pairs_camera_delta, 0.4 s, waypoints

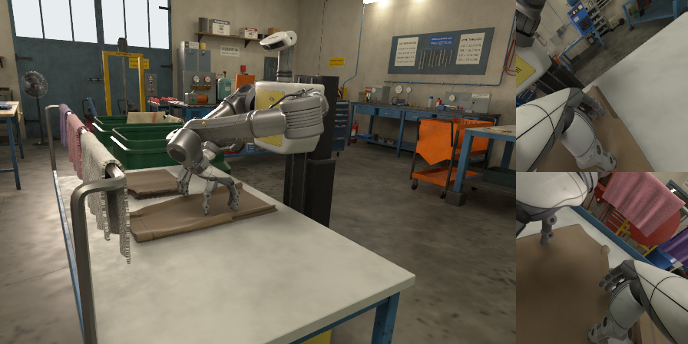R -215 66 1204, -5 97 25, -82 10 -57, 74, tips 11 6 134, 25 96 136, 7 96 135, -11 97 131. L -116 114 1058, -2 96 28, -83 13 -54, 75, tips 11 -5 134, 25 -96 136, 7 -97 136, -11 -97 131. Base. Camera 1236, 4 -96 -26

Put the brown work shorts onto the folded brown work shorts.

R: position x=+0 y=+16 z=+4 rotation rx=+0.1 ry=+2.4 rz=+0.8 thumb thumb_x=+0 thumb_y=+0 thumb_z=+0 index index_x=+0 index_y=+0 index_z=+0 middle middle_x=+0 middle_y=+0 middle_z=+0 ring ring_x=+0 ring_y=+0 ring_z=+0 | L: position x=-1 y=+12 z=+2 rotation rx=-0.6 ry=+0.8 rz=+0.4 grip=-1 thumb thumb_x=+0 thumb_y=-2 thumb_z=+0 index index_x=+0 index_y=+0 index_z=+0 middle middle_x=+0 middle_y=+1 middle_z=+0 ring ring_x=+0 ring_y=+3 ring_z=+0 | base forward=+0 left=+0 turn_left=+0.0
